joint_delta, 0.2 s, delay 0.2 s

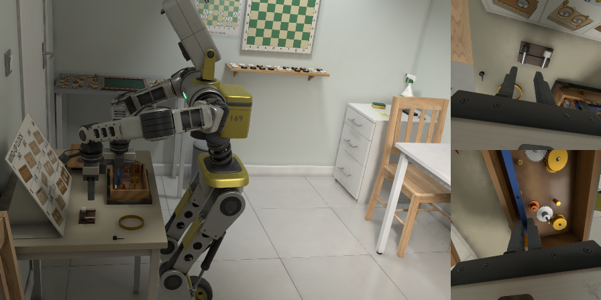R joints 65 7 -86 98 -115 94 -1, 341 48 56, 0 0 -100, -100 -1 0, 8. L joints 104 49 -121 105 -86 68 -127, 431 236 101, 0 0 -100, 0 -100 0, 32. Torso joints 405. Base. Camera 385 1680 854, -24 -90 -37, -97 21 11

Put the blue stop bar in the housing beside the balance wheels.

R491505493499487487505492 B500500500
